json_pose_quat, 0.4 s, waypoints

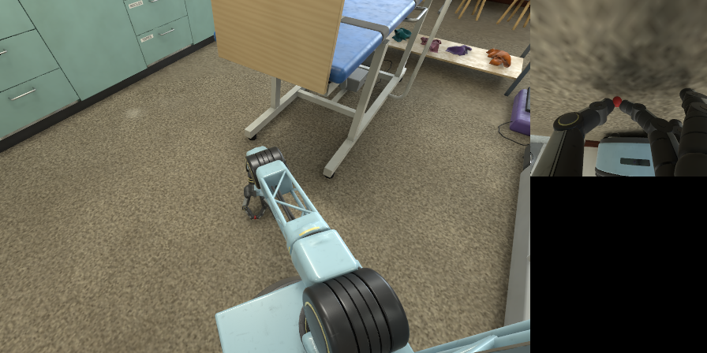R 714 -25 42, -55 18 -81, -29 -96 -1, 7, tips 0 -19 177, 30 106 170, 0 11 178, -30 104 172. Base. Head -20 50. Camera 12 177 1229, 60 -22 -77, -34 -94 0
{"arm": {"position": [0.714, -0.025, 0.042], "rotation": [0.049, -0.942, 0.139, 0.300], "gripper": 0.007, "thumb": [0.000, -0.019, 0.177], "index": [0.030, 0.106, 0.170], "middle": [0.000, 0.011, 0.178], "ring": [-0.030, 0.104, 0.172]}, "base": [0.000, 0.000, 0.000], "head": [-0.349, 0.874]}

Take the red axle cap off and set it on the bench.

{"arm": {"position": [0.715, -0.025, 0.044], "rotation": [0.049, -0.942, 0.139, 0.301], "gripper": 0.000, "thumb": [0.000, -0.015, 0.176], "index": [0.030, 0.110, 0.168], "middle": [0.000, 0.005, 0.176], "ring": [-0.030, 0.110, 0.168]}, "head": [-0.348, 0.874]}
